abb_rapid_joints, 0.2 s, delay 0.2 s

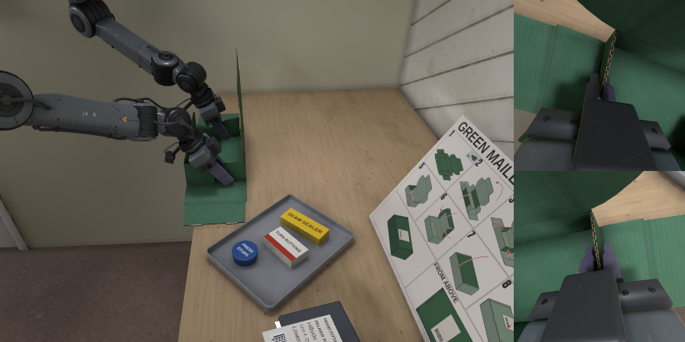R joints 9 17 -53 73 13 -44 44, 475 -110 841, 56 1 -83, 1 -100 -1, 17. L joints 4 6 -35 73 13 -56 33, 457 118 839, 36 5 -93, 15 -99 0, 6. Torso joints 661. Base. Camera 541 -924 1455, 1 80 -59, 100 -4 -3
T_ROB_R: MoveAbsJ [9.2,16.6,-52.8,72.8,13.5,-43.5,43.9], vmax, fine, tool0;
T_ROB_R: g_MoveTo 16.6;
T_ROB_L: MoveAbsJ [3.7,6.4,-34.6,73.0,12.8,-56.4,32.5], vmax, fine, tool0;
T_ROB_L: g_MoveTo 6.4;
Set_torso [661.5];
Set_base [0.0,0.0,0.0];

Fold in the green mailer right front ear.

T_ROB_R: MoveAbsJ [8.8,16.9,-53.1,72.8,14.2,-42.6,44.0], vmax, fine, tool0;
T_ROB_R: g_MoveTo 0.0;
T_ROB_L: MoveAbsJ [4.5,5.5,-33.7,70.3,11.5,-55.6,32.7], vmax, fine, tool0;
T_ROB_L: g_MoveTo 0.0;
Set_torso [660.0];
